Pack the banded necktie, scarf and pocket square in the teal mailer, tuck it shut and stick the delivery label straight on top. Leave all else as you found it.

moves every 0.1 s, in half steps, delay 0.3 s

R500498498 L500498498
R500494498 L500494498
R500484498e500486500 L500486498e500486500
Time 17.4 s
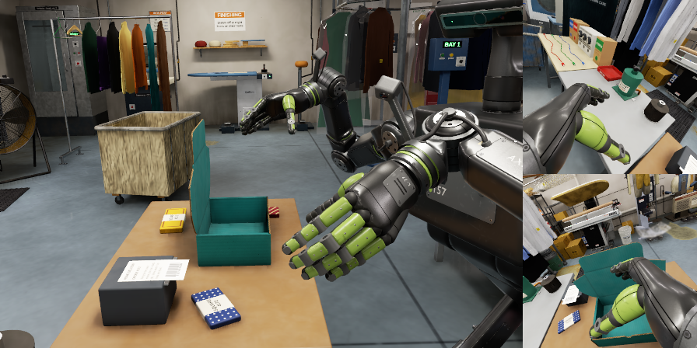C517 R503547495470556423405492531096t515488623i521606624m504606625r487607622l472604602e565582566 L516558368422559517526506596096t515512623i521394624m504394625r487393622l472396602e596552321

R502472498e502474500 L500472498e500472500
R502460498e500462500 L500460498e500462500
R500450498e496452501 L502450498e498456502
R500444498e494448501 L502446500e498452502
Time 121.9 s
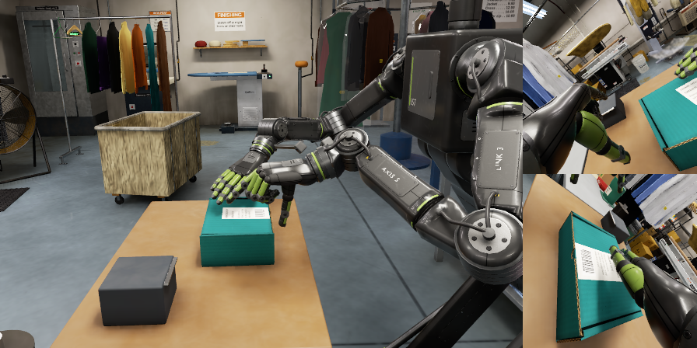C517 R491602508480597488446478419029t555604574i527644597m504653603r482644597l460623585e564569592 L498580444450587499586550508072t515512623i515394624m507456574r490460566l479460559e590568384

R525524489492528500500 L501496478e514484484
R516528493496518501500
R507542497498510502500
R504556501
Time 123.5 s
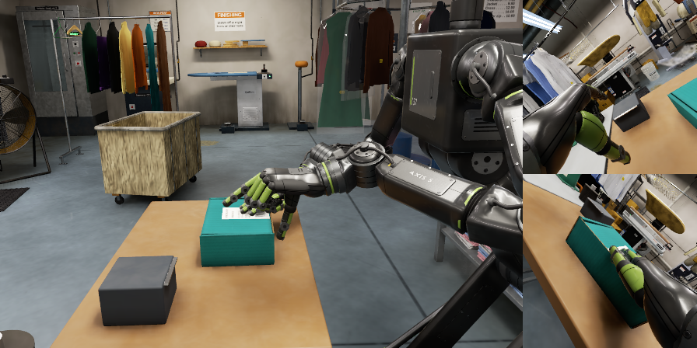C517 R510614503471594482422466448032t555604574i527646594m504657597r482648594l460623585e590585585 L498578430443582497582558506072t515512623i515394624m507456574r490460566l479460559e597561376

R536458504i500498503m501496505r500497504
R564496506i500499501m500500501r500499501
R552540505
R522560503i500500499m500500499
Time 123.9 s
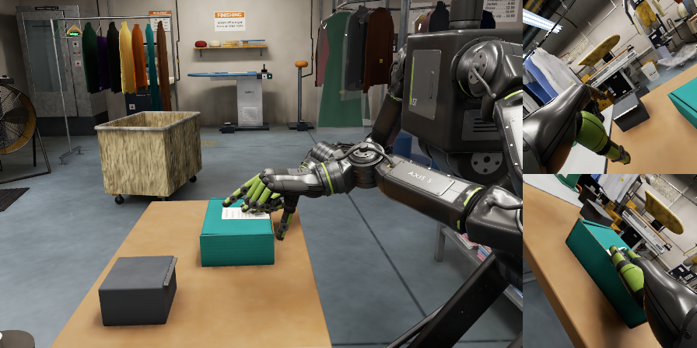C517 R511608503473595483421468448029t555604574i527644597m505653602r482645597l460623585e589585586 L498579430443582497582557506072t515512623i515394624m507456574r490460566l479460559e597561376

R502544500i500501499m500501499r500501499
R502520502m500498503
R502480502i501499502m500497504
R500442502504498491500i501497504m500497504r501496505
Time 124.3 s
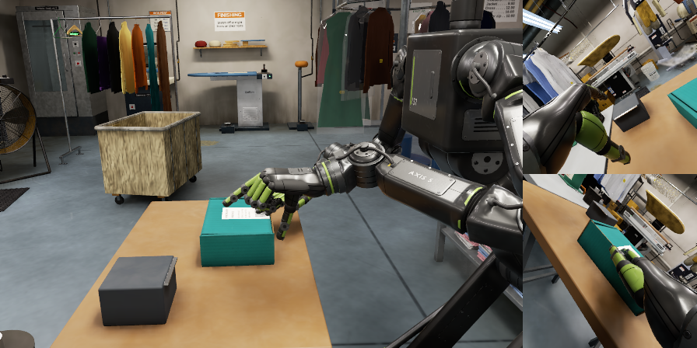C517 R519614504471594482422466448032t555604574i526645594m504657598r482647594l460623585e598586587 L498578431443582497582558506072t515512623i515394624m507456574r490460566l479460559e597561376

R495432503504496493500m500498502
R491442512506494493500i500499501r500499501
R477440530511490488500m500499501
R461430549514484483500
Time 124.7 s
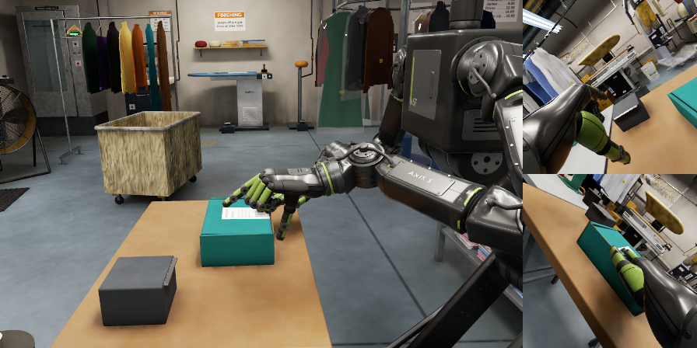C517 R519607504474595482421468447030t555604574i527644596m504655601r482645597l460623585e593584588 L498578430443582497582557506072t515512623i515394624m507456574r490460566l479460559e597561376

R450428563516482481500r500501499
R442430571517480479500
R441432577514482481500
R442436578514484483500
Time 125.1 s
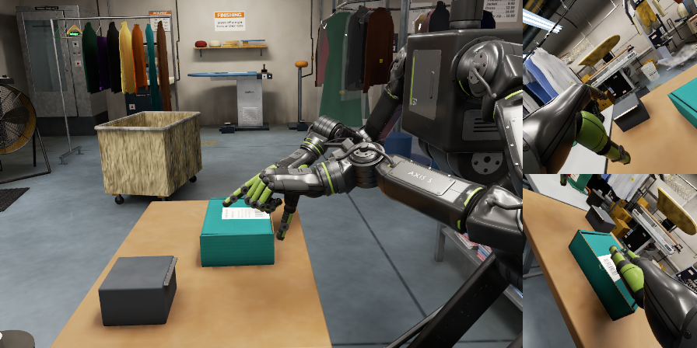C517 R513595512484598489424481438029t555604574i527644597m504654602r482644598l460623585e576574595 L498578430443582497582557506072t515512623i515394624m507456574r490460566l479460559e597561376

R445444574511488486500
R448452569506490491500
R457464558503494495500
R468474546
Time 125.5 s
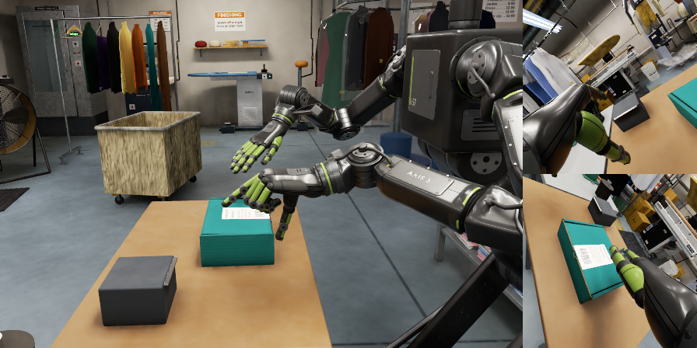C517 R502583527497600499430497428029t555604574i527644597m504653602r482645597l460623585e564562600 L498578431443582497582557506072t515512623i515394624m507456574r490460566l479460559e597561376

R479482530
R488490518502500500500
hold
hold
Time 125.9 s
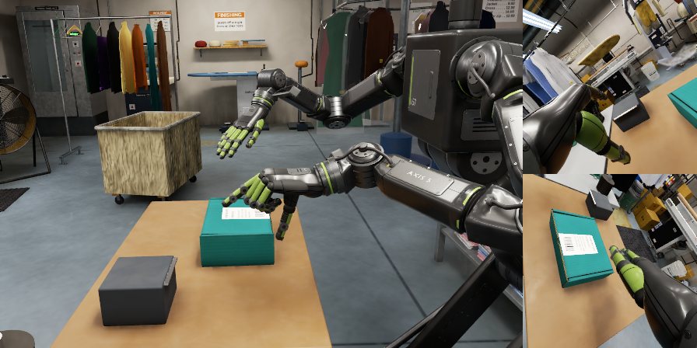C517 R491574540502600502434503425029t555604574i527644597m504653602r482645597l460623585e559554603 L498578431443582497582557506072t515512623i515394624m507456574r490460566l479460559e597561376

R502498498
hold
hold
hold
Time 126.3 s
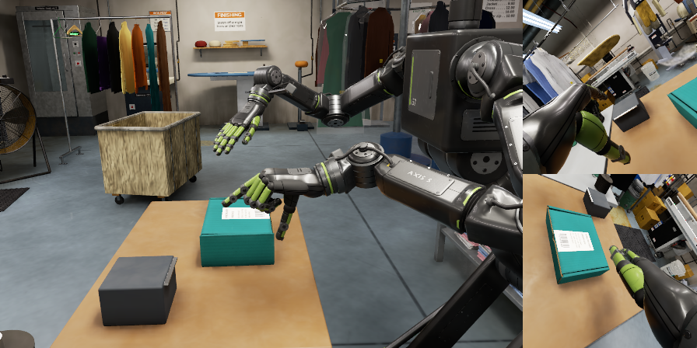C517 R490574542502600503434504425029t555604574i527644597m504653602r482645597l460623585e559554603 L498578431443582497582557506072t515512623i515394624m507456574r490460566l479460559e597561376

hold
L504498501
hold
hold
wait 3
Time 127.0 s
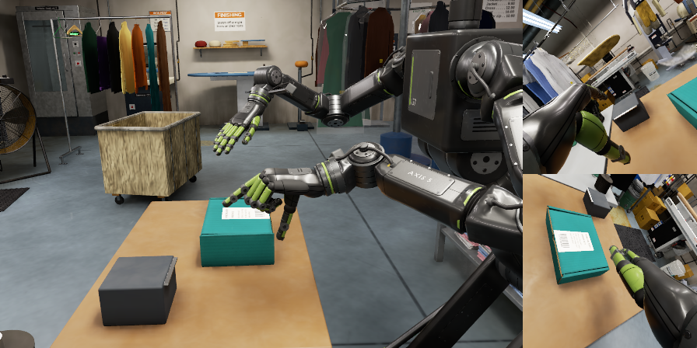C517 R490574542502600503434504425029t555604574i527644597m504653602r482645597l460623585e559554603 L498578431443582497582557506072t515512623i515394624m507456574r490460566l479460559e597561376

hold
hold
hold
hold
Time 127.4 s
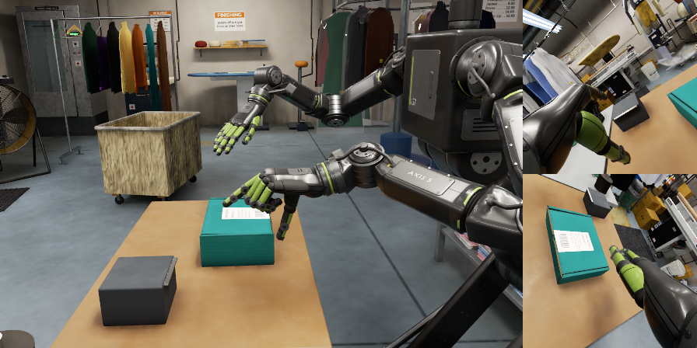C517 R490574542502600503434504425029t555604574i527644597m504653602r482645597l460623585e559554602 L498578431443582497582557506072t515512623i515394624m507456574r490460566l479460559e597561376

hold
hold
